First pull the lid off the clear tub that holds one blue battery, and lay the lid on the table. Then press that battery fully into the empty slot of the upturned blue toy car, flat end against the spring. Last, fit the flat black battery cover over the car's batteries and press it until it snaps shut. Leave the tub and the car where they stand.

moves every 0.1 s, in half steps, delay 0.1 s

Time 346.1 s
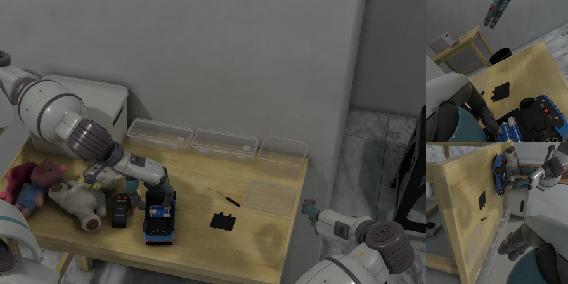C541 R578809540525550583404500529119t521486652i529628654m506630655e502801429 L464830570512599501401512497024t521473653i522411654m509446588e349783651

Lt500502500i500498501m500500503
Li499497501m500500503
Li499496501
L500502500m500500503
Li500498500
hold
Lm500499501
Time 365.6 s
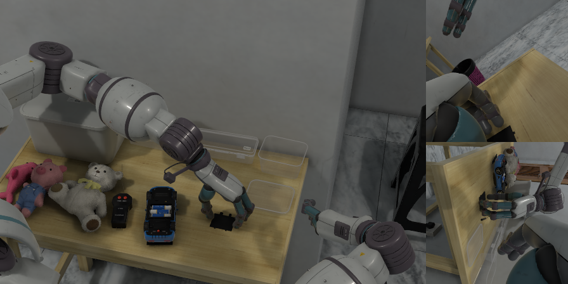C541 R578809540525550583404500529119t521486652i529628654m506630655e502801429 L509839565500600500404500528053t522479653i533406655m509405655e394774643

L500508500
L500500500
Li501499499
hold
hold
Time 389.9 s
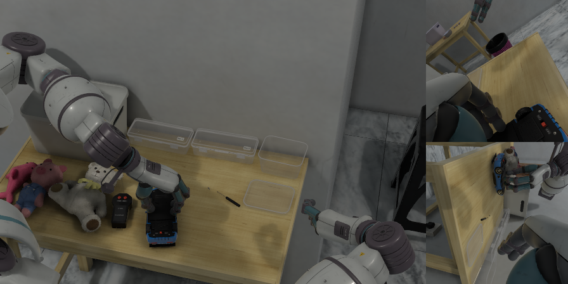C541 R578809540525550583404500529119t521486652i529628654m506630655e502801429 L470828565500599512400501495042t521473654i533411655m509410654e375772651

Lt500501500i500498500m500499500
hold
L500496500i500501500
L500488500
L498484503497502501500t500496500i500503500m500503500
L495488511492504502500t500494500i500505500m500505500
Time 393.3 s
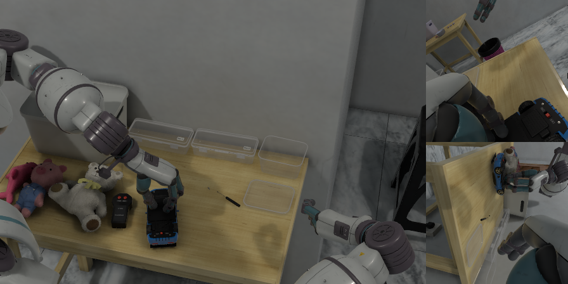C541 R578809540525550583404500529119t521486652i529628654m506630655e502801429 L468828568500600500400500499014t521459654i534425655m509424654e363771653

Li500497500
L498514499500500500500
hold
L500512500
Lt503502501e500498500
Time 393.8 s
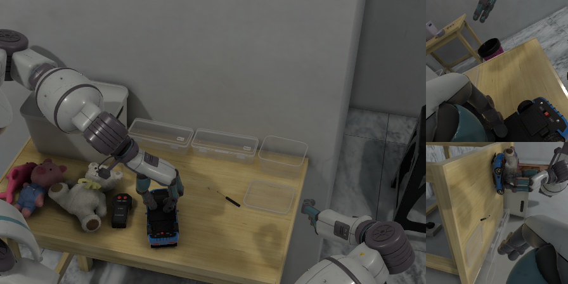C541 R578809540525550583404500529119t521486652i529628654m506630655e502801429 L468828568500600500400500499014t522459653i533424654m509424654e363771653

hold
hold
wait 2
Li501499501
Lt502502500
hold
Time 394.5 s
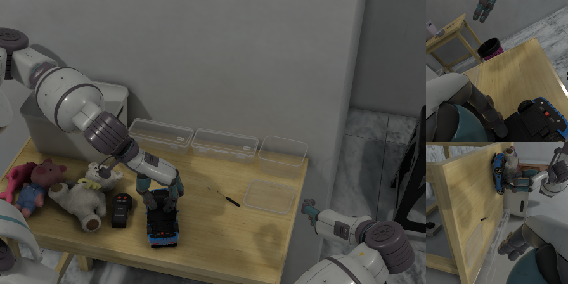C541 R578809540525550583404500529119t521486652i529628654m506630655e502801429 L468828568500600500400500499015t522459653i534424655m509424654e363770653

hold
Lt501502501
hold
hold
hold
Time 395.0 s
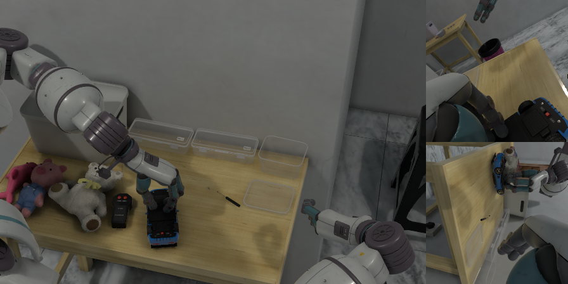C541 R578809540525550583404500529119t521486652i529628654m506630655e502801429 L468828568500600500400500499015t522460653i534424654m509424654e363770653

Lt500502500i500498500
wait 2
Li500498501
Lt500502501
Lt500497500i500501500m500502500
Lt500493499i500503499m500503499
Lt500493498
Lt500495498m500501499
Lt500502501i500498501m500497501
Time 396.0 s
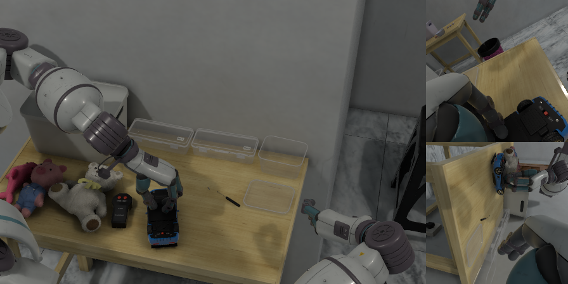C541 R578809540525550583404500529119t521486652i529628654m506630655e502801429 L467828568500600500400500499009t521457652i533427654m509427654e363770653

L502498501t500504501i500497501m500497501
L502476501t500505501i500496501m500497501
L505446496t500507501i500493501m500495500
L510418492t500504500i500496500m500496500e524462504
L515408489e534454504
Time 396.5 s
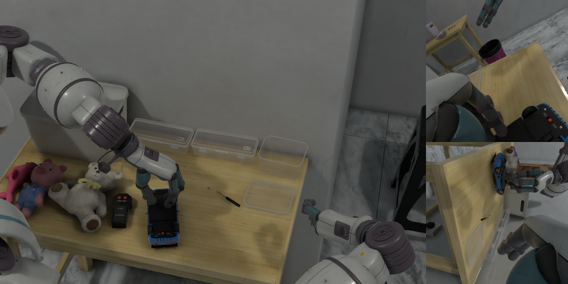C541 R578809540525550583404500529119t521486652i529628654m506630655e502801429 L469819567500600500400500499022t521464653i533421655m509421654e366766654

L521406488e540450501
L522414489t500502500i500498500m500497500
L518424491m500498500
L513442492t500503500i500497500m500497500
L510456492t500506500i500494500m500495500
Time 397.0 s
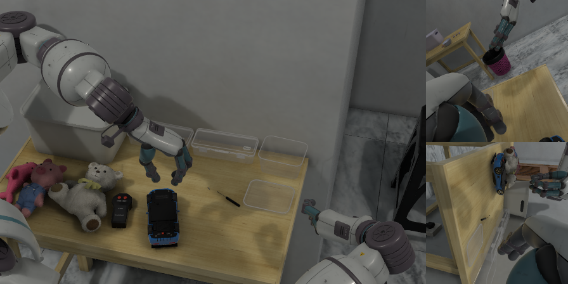C541 R578809540525550583404500529119t521486652i529628654m506630655e502801429 L473799565500600500400500499026t521465653i533419655m509418654e373757654

L506474495t500509500i500491500m500491500
L503490499t500511500i500489500m500489500
Lt500511500i500489500m500489500
Lt500511500i500489500m500489500
L500500500t500511500i500489500m500489500
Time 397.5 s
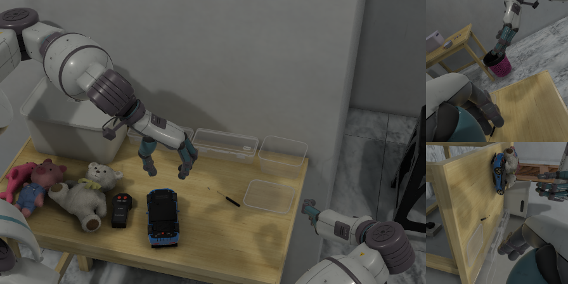C541 R578809540525550583404500529119t521486652i529628654m506630655e502801429 L474795564500600500400500499057t521480653i533403655m509403655e376755653

Lt500509500i500492500m500491500
Li500495500m500495500
hold
hold
hold
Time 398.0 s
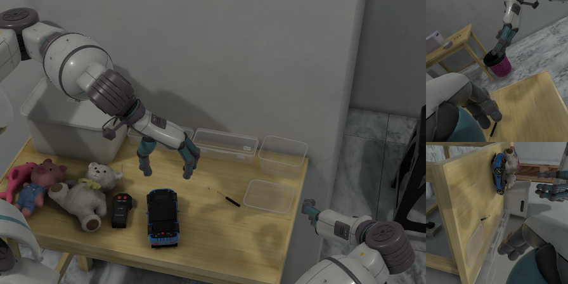C541 R578809540525550583404500529119t521486652i529628654m506630655e502801429 L474795564500600500400500499074t521489653i533395655m509395654e376755653

hold
hold
hold
hold
hold
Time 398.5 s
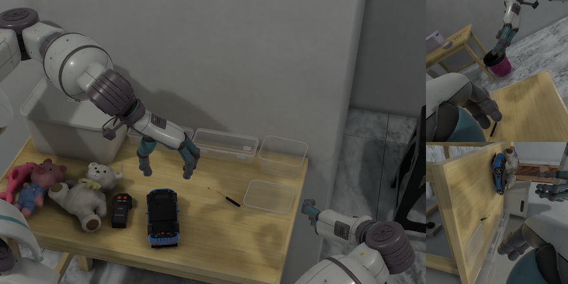C541 R578809540525550583404500529119t521486652i529628654m506630655e502801429 L474795564500600500400500499074t521489653i533395655m509395654e376755653

hold
hold
hold
hold
hold
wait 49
done
